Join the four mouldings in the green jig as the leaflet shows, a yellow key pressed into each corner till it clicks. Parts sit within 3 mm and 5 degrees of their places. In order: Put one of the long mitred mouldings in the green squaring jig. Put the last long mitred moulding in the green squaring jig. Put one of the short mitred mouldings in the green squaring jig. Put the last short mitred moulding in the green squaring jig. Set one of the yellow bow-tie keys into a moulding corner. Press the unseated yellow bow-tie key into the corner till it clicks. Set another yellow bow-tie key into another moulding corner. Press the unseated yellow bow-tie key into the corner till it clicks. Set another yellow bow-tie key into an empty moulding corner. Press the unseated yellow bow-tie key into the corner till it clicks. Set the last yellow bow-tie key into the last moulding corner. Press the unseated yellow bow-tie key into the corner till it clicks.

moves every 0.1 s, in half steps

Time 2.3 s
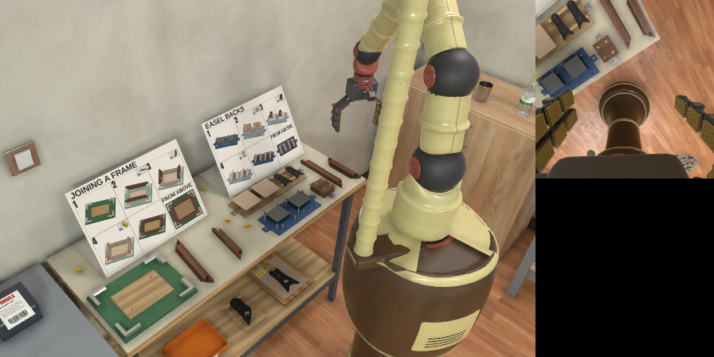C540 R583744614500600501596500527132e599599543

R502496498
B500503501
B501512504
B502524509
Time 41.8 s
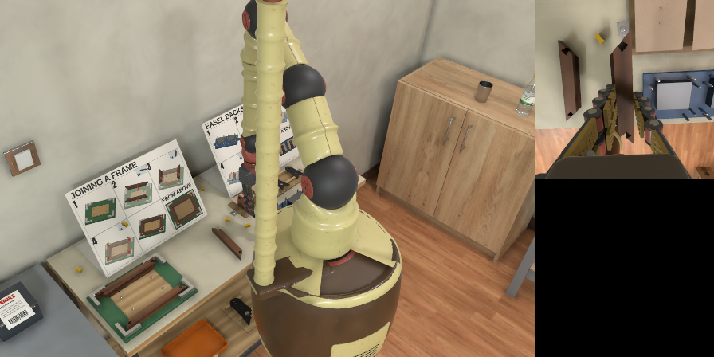C540 R494800569500600500570500571023e503628554

R398498406
R398496406
R397496409
R397494409
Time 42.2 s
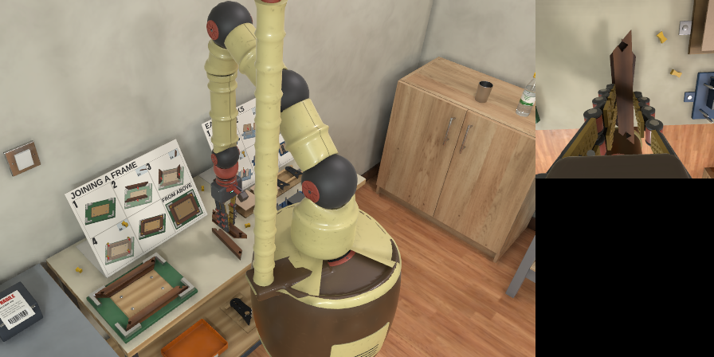C540 R474801548500600501570500572023e482628540

R395494409
R393494409
R393494409
R395496409
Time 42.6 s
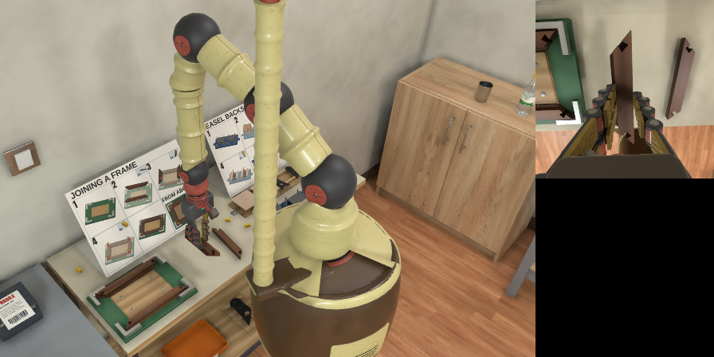C540 R453801529500600500570500572023e466628522

R395500413
R409516423
R430532437
R459542461
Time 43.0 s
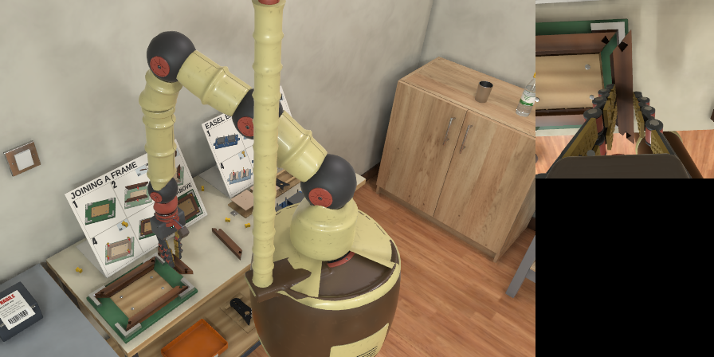C540 R435804512500600500570499572023e454633506

R481540483
R495524495
hold
hold
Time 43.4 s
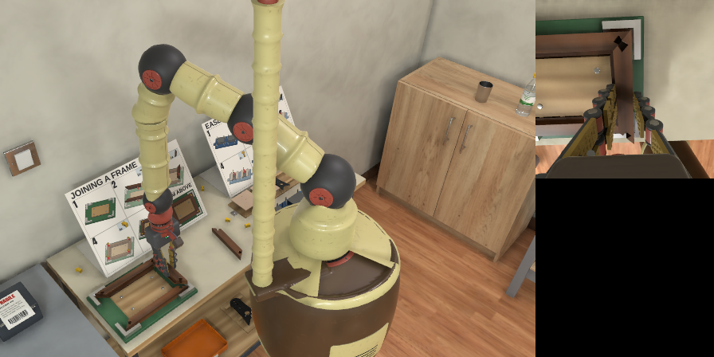C540 R432810510500600500570500572023e451638504

hold
R502498500
hold
R504498501
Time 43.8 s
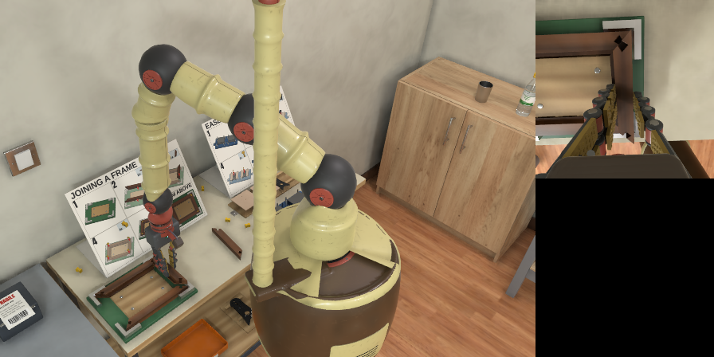C540 R432810510500600500570500572023e451638504

R504498501
R504498501
hold
hold
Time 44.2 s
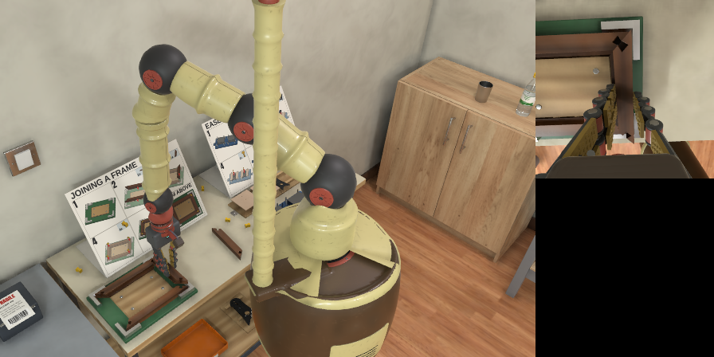C540 R432811510500600500570500572023e451638505

R502502502
R502508502
R502512502
R502512500
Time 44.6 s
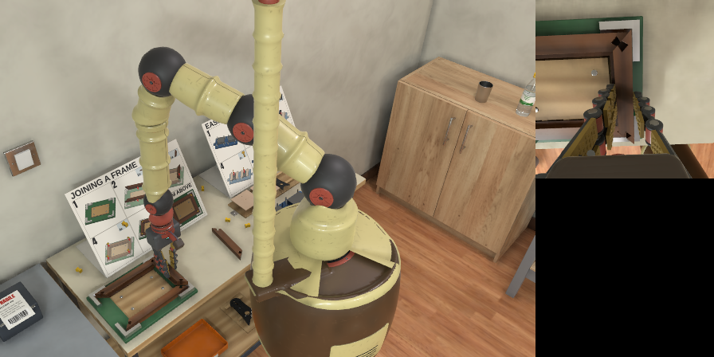C540 R432813511500600500570500572023e450640505

R502510498
R499508494
R499508496
R500508498
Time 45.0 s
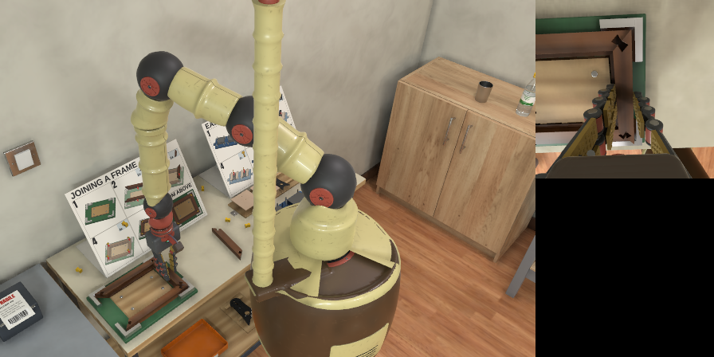C540 R432815510500600500570500572023e449643505

R502510500
R502510500
R502506500
hold
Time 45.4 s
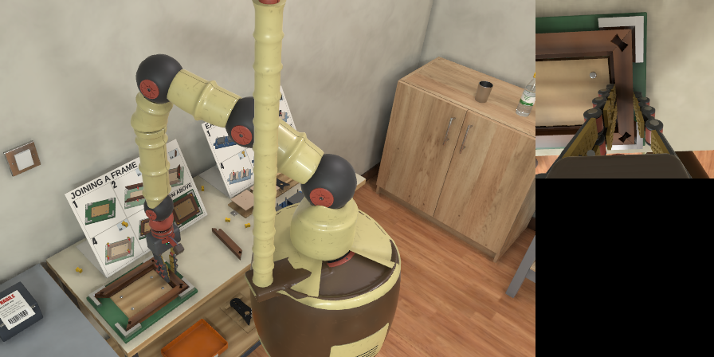C540 R432817510500600500570500572023e448645505

hold
R502496500
hold
hold
hold
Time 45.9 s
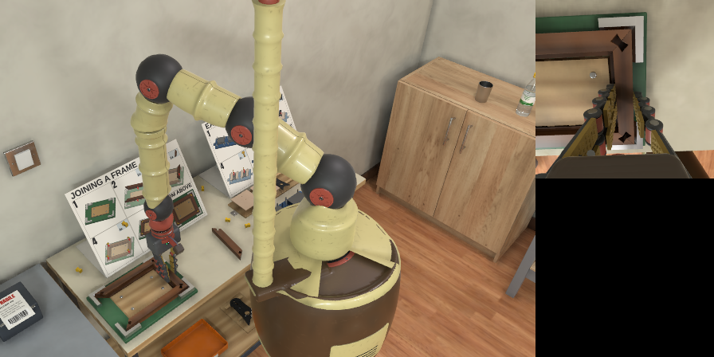C540 R432817510500600500570500572023e448645505

R504496499
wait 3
R502496500500500500515
hold
hold
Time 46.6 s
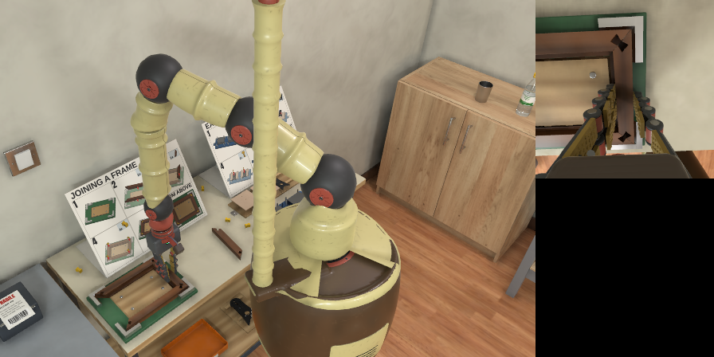C540 R432817510500600500570500572025e448644505

hold
hold
hold
R504494497
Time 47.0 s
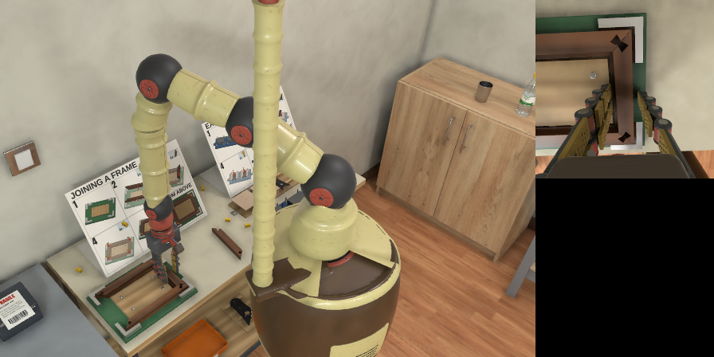C540 R432817510500600500570500572038e448644505

R502478498
R505460503
R522446519500502500500
R547446536500504500500
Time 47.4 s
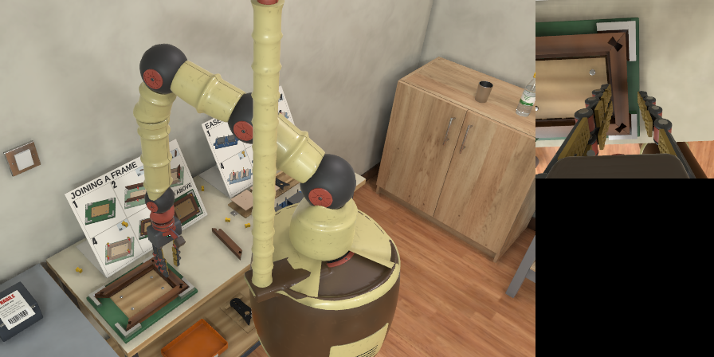C540 R434809513500600500570500571038e451638506

R576464560500506500500
R597484576500508500500
R607498587500508498500
R605498587500508500500
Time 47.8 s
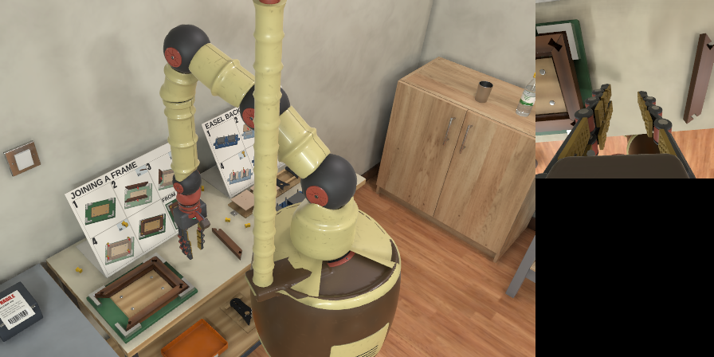C540 R453806529500600500574500568038e462633521

R604498585500508500500
R602500582500508500500
R588504576500508500500
R572512562
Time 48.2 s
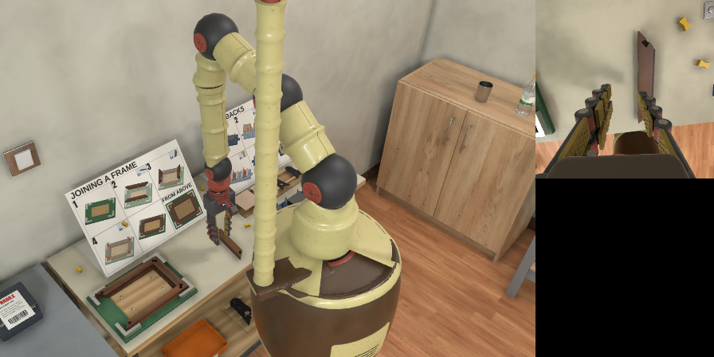C540 R473808545499600500577501563038e476634539

R546522543
R525526524502502498500
R510516508
hold
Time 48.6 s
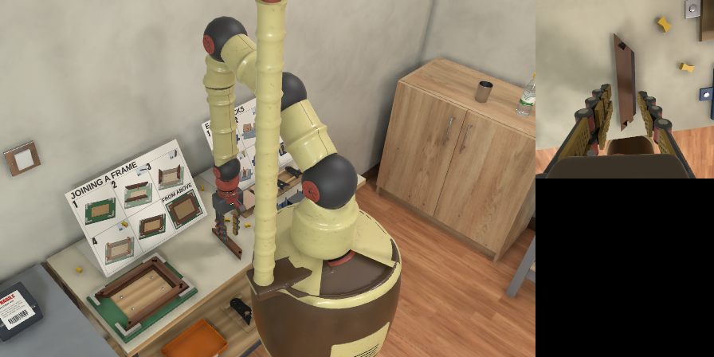C540 R477812550500600500578500562038e481639546

hold
hold
hold
hold
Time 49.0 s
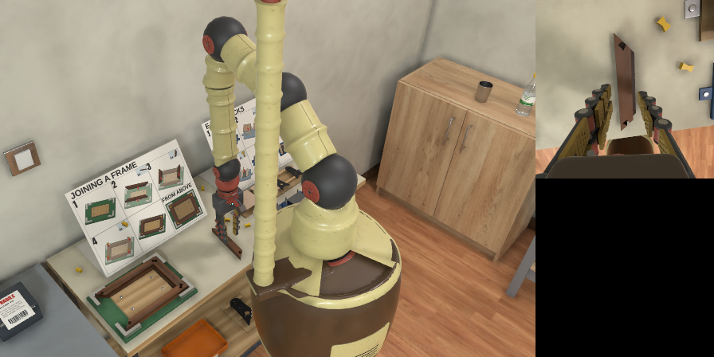C540 R477812550500600500578500562038e481639546

hold
Re495502509
hold
hold
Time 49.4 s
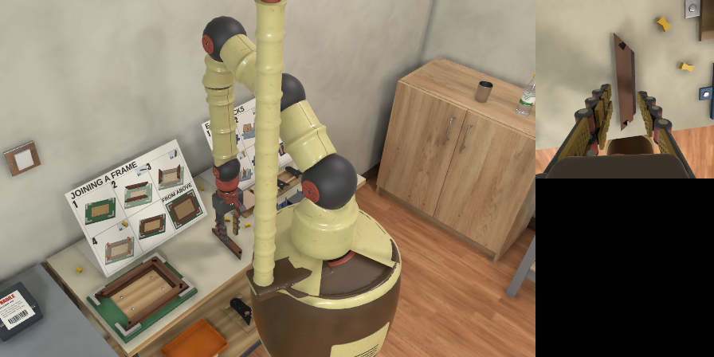C540 R477812550500600500578500562038e481639546

hold
R504516499
R504534499500498500500
R504542497
R502532500
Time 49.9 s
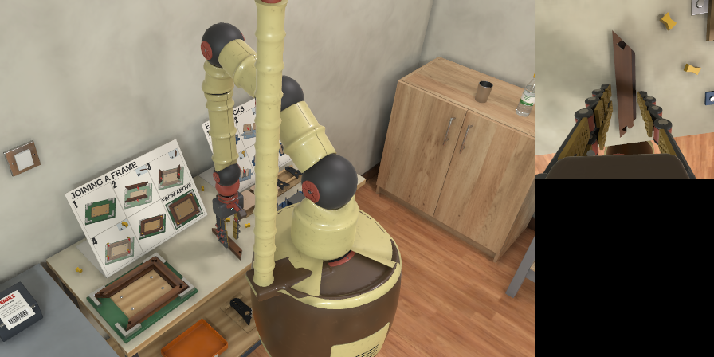C540 R477818550500600500578500563038e479644548

R502516498
R504502497
hold
hold
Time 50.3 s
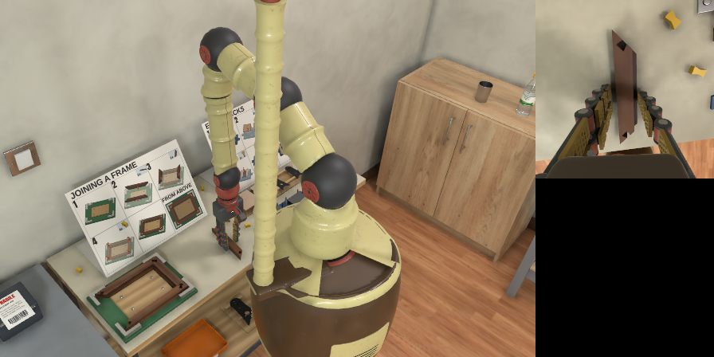C540 R477820550500600500578500563038e478647549

R502498500500500502477
hold
R502498500500500500500
R502496500
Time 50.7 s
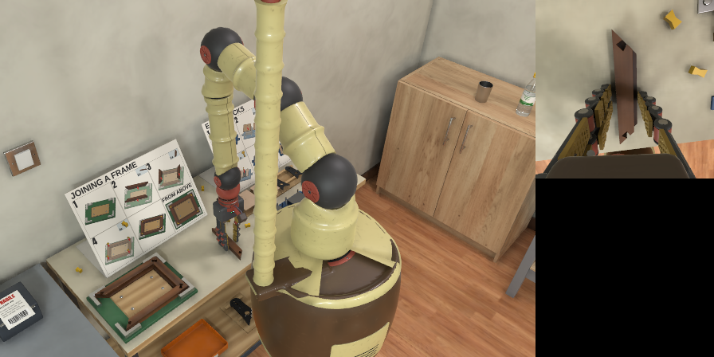C540 R477820550500600500578500563037e479647549

hold
hold
hold
hold
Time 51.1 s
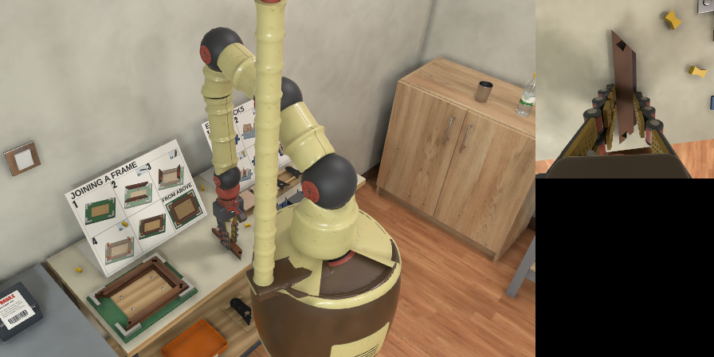C540 R477820550500600500577500563023e479647549

hold
hold
R502494500
R502478500
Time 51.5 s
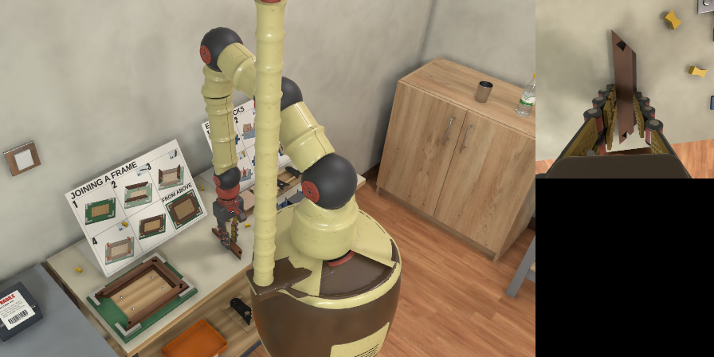C540 R477820550500600500577500563023e479647549

R502456498
R497430492500500500490
R484418480
R454432455500498500500
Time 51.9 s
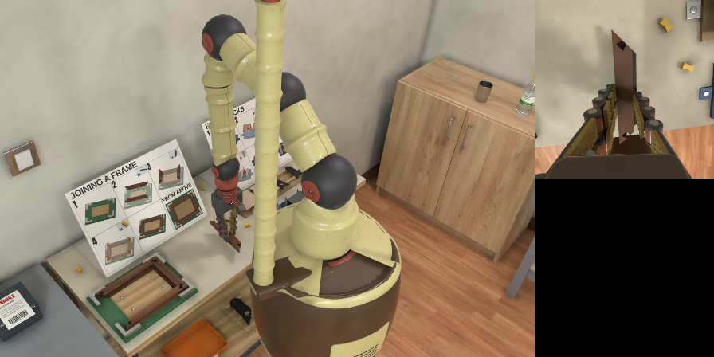C540 R476808548500600500578500563023e481635543

R424458426
R405482411500496500500
R399492408500494500500
R399496408
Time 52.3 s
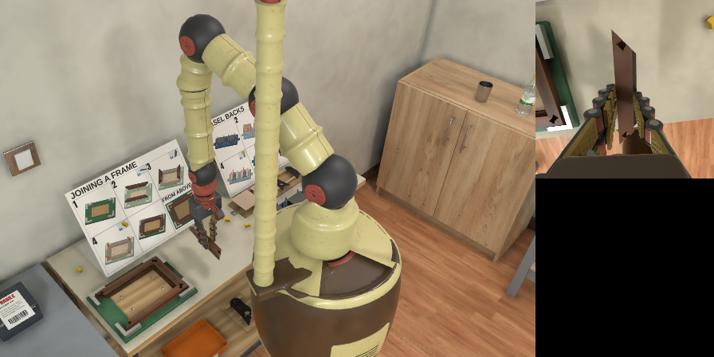C540 R459803531500600501576500565023e468630525

R399496410500496500500
R399494410500494500500
R397494411500494500500
R398496406500494500500
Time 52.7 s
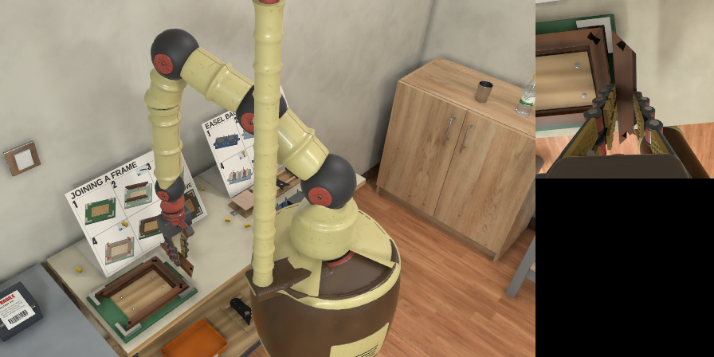C540 R438803513500600500574500568023e456631506

R400498406
R400498406498496502500
R400498406498496502500
R400500406498494502500
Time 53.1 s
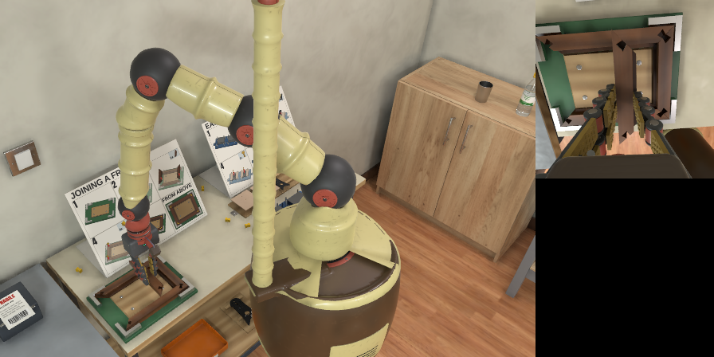C540 R418803493501600501572499570023e449634488

R403502409
R417512421498496502500
R432522435
R458532459
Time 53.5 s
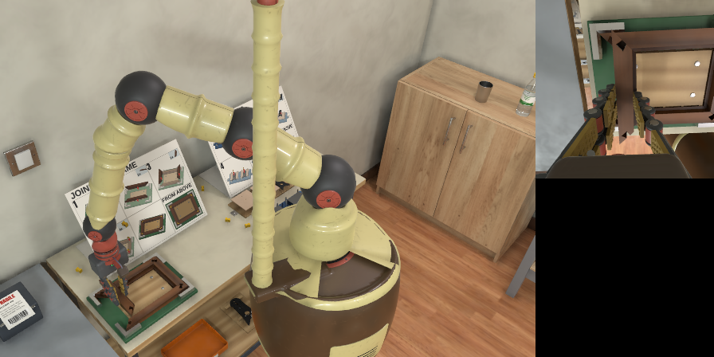C540 R400806477500600500570500572023e444641476

R478532479
R495520493
hold
hold
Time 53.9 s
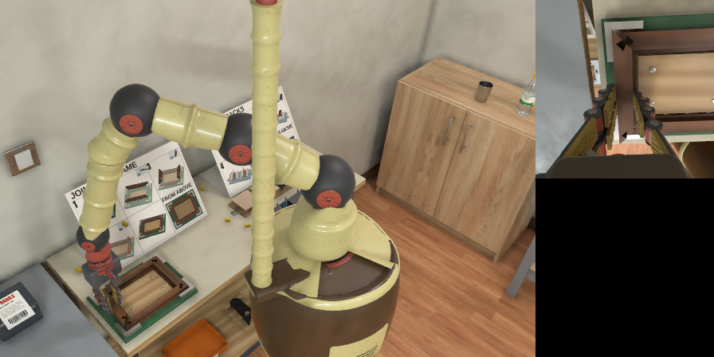C540 R397811474500600500570501572023e442646474

hold
R502504498
R501510496
R504512497
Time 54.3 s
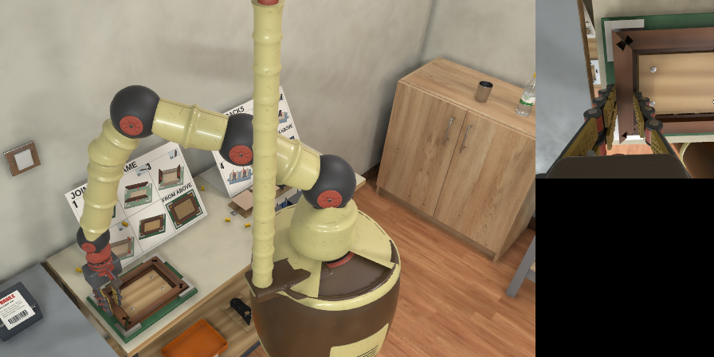C540 R397812474500600500570500572023e441647474

R504510499
R505508503
R507508503
R507508503
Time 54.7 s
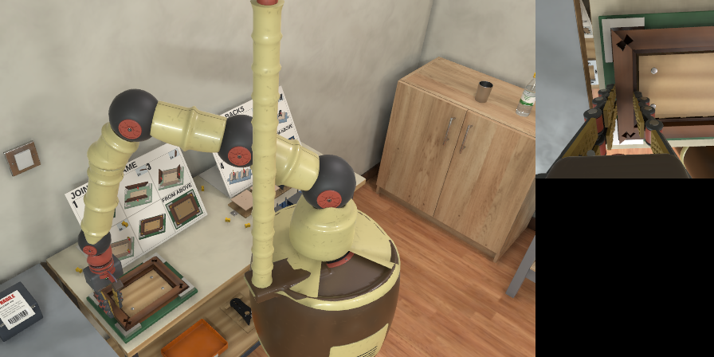C540 R397815474500600500570501572023e440649474

R504510501
R502510500
R502510498
hold
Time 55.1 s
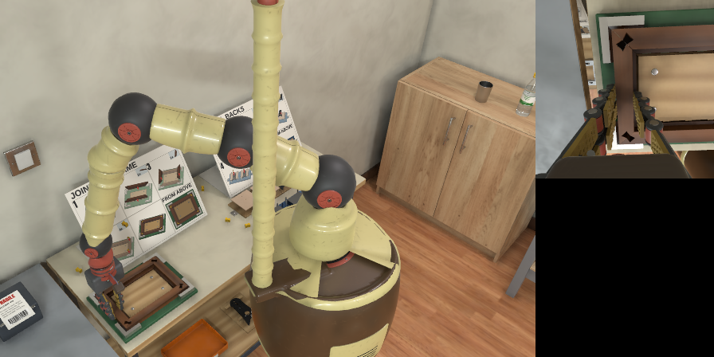C540 R398817474500600500570500572023e440651474

hold
R502496500
hold
hold
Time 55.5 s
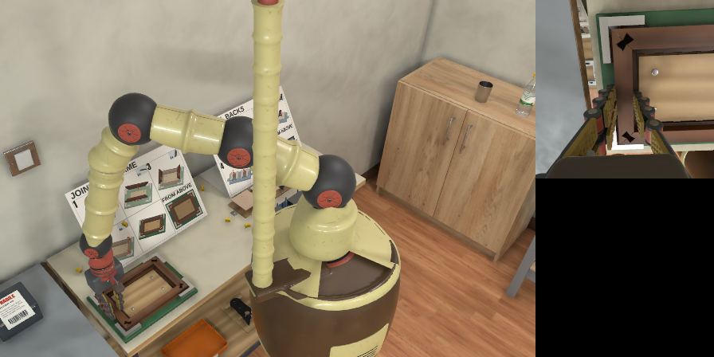C540 R398817474500600500570500572023e440651474

hold
R502496500500500500510
R502496500500500500508
hold
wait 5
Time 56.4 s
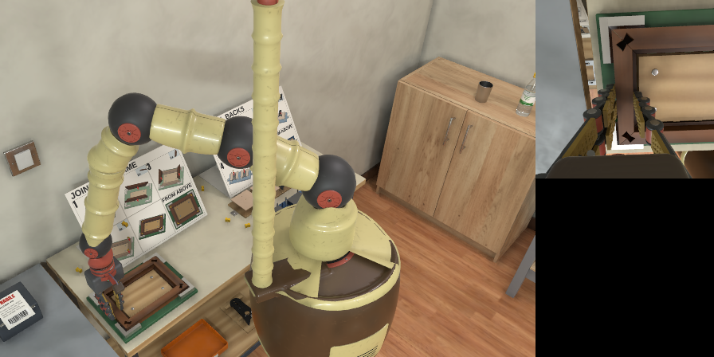C540 R397817474500600500570500572026e440651474

hold
hold
hold
R504484499
R502466500
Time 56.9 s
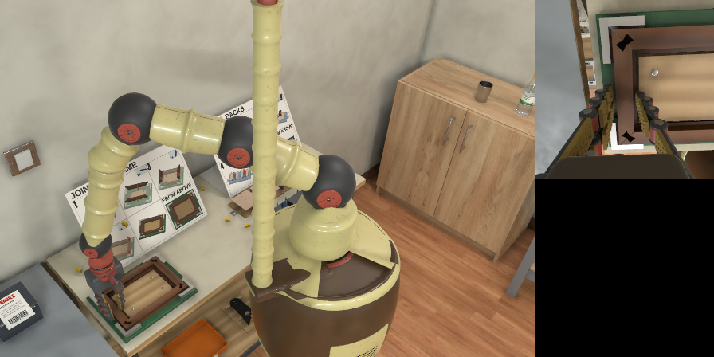C540 R398817474500600500570500572031e440651474

R488448512
R473442529502498500500
R445456556502490498500
R422478579503480495500
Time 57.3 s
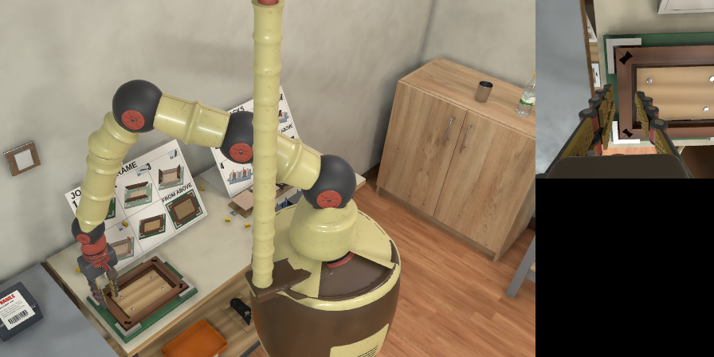C540 R392807480500600500568500574031e442645478

R409496593505476495500
R405498594506474497500
R406498592506476499500
R410498589506478499500
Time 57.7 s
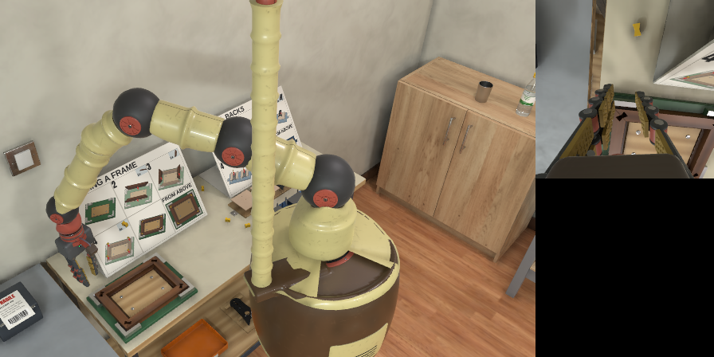C540 R372807499503600503554496584031e438657487

R423506581504486499500
R435516566
R457528544
R478532522
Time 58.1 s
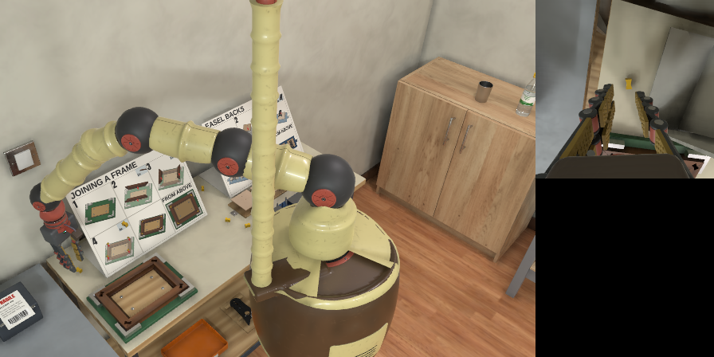C540 R358810513504600505548494587031e435674494

R495522507
R502508500
hold
hold
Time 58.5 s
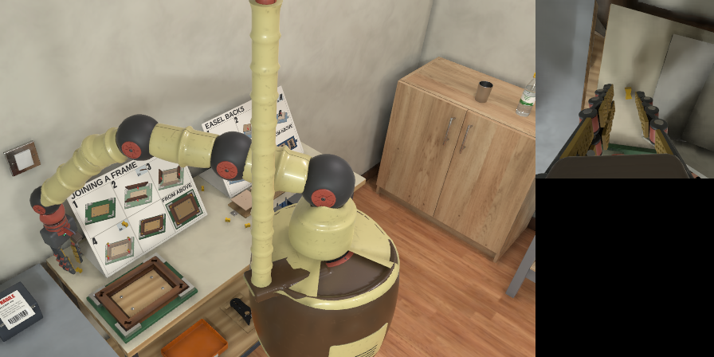C540 R356814514503600505548494587031e435677494

hold
R502496500
hold
R502494498
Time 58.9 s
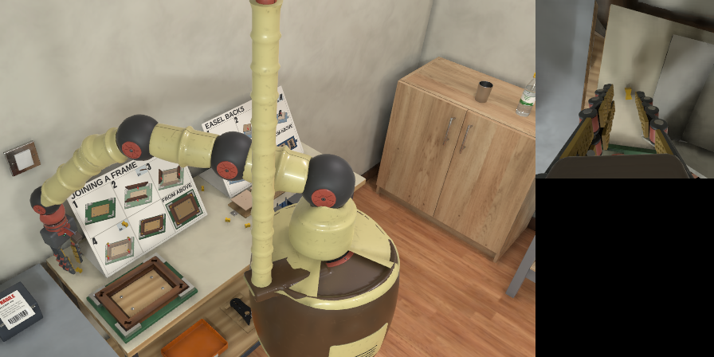C540 R356814514503600505548494587031e435678494

hold
hold
R504494499
hold
R506502501
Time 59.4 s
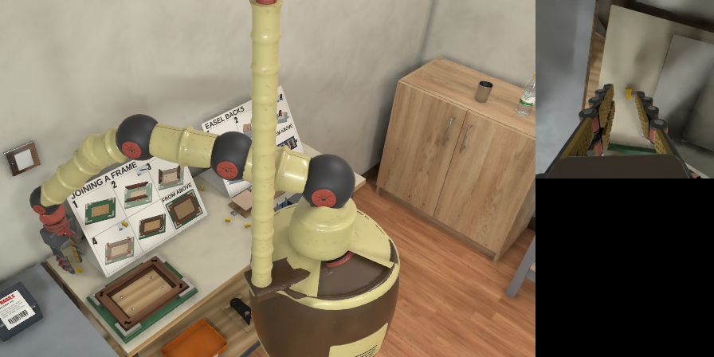C540 R356813514503600505548494587031e435677494

R511518504500496500500
R514530508500494500500
R511530506
R507520503500498502500
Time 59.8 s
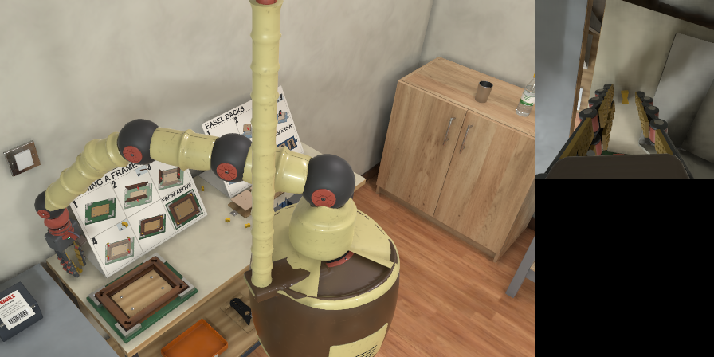C540 R358820516503600505546494589031e435681495

R504508499
hold
hold
hold
hold
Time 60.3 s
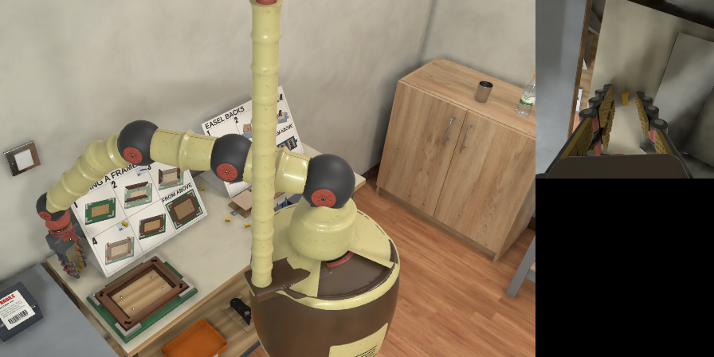C540 R358821516503600505546494589031e435682495

R504496499500500500469
hold
hold
hold
hold
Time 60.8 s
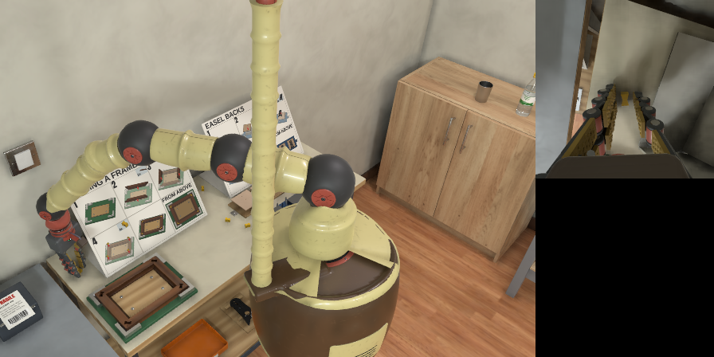C540 R358821516503600505546494589021e435682495

hold
hold
hold
hold
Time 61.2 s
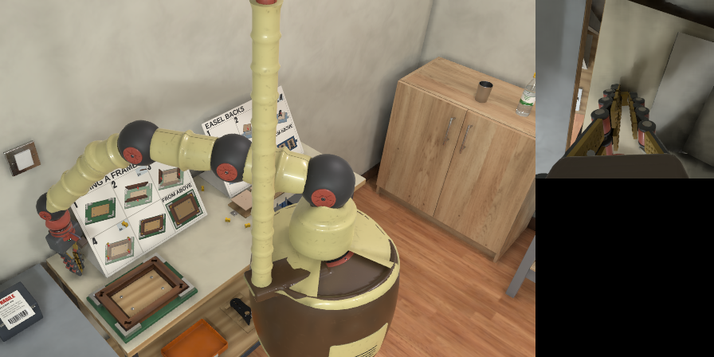C540 R358821516503600505546494589010e435682495

hold
R502494498
R502478498
R503458493
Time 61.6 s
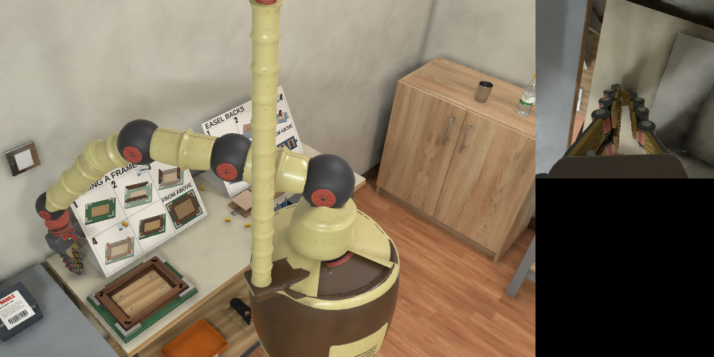C540 R358819515503600505546494589010e435682495

R508432486
R518416475
R546428449500496500500
R578458421500490498500
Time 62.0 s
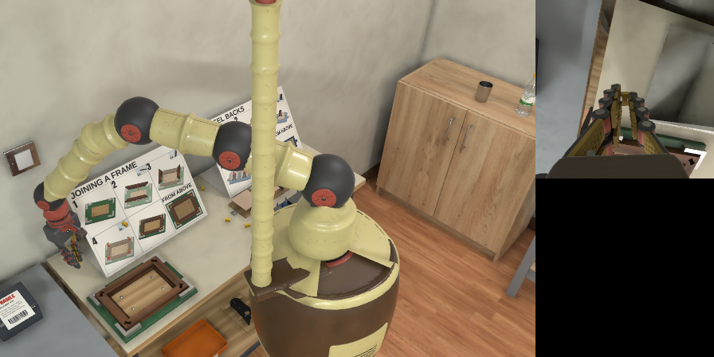C540 R363805508502600506544494590010e437664492

R601486403498478498500
R602492401498466498500
R602496401496458499500
R603498403496456499500
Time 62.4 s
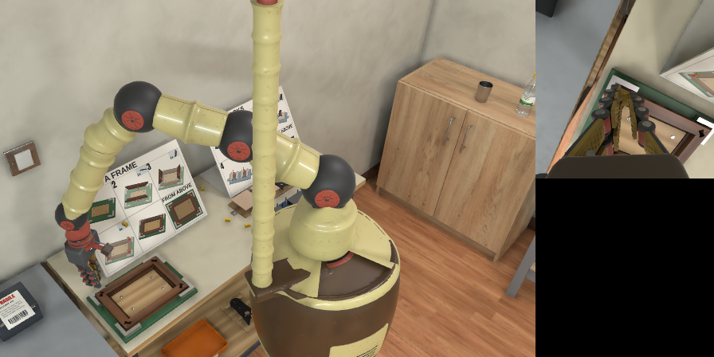C540 R384805488500600505521495598010e441649482

R603496403496458499500
R601496405498462498500
R592502413498474498500
R580508425
